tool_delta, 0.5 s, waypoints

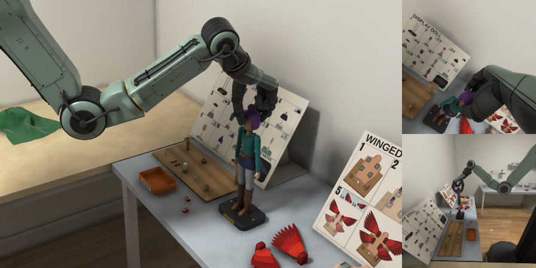R 137 539 1100, 0 100 0, 83 0 56, 35, tips 20 30 148, 30 84 150, 8 85 150, -13 48 76. Camera 1590, 1 47 88, 100 -2 0

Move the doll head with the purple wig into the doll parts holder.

R507497468500500500484t501512498i499493498m500492498r500501494
